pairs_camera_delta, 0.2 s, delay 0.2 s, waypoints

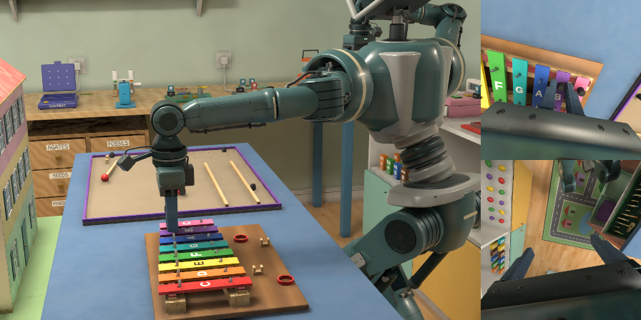R 381 -284 2066, 2 96 26, -75 19 -63, 110. L -133 122 1244, 1 96 26, -18 -26 95, 18. Base. Camera 505, -2 -96 -26

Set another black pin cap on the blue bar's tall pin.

R: position x=+0 y=+0 z=+0 | L: position x=+0 y=-6 z=-2 rotation rx=-0.1 ry=+0.1 rz=-0.3 grip=+5 | base forward=+1 left=+0 turn_left=+0.0
